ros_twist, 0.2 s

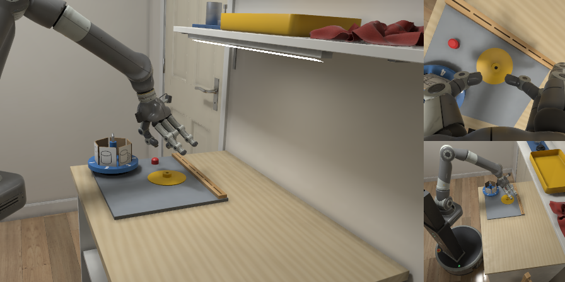R 541 -321 126, 21 -23 -95, -39 -91 13, 44, tips 0 -36 159, 30 121 160, 0 31 160, -30 124 158. Base. Camera -643 -797 541, 93 24 -29, 26 -96 5

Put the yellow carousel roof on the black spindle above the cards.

twist: {linear: {x: -0.016, y: -0.072, z: -0.120}, angular: {x: 0.12, y: -0.17, z: -0.77}}
gripper: {position: 0.041}
thumb: {thumb_x: 0.000, thumb_y: -0.008, thumb_z: 0.012}
index: {index_x: 0.000, index_y: -0.008, index_z: 0.008}
middle: {middle_x: 0.000, middle_y: -0.017, middle_z: -0.006}
ring: {ring_x: 0.000, ring_y: -0.008, ring_z: 0.003}
cmd_vel: {linear: {x: 0.000, y: 0.000}, angular: {z: 0.00}}
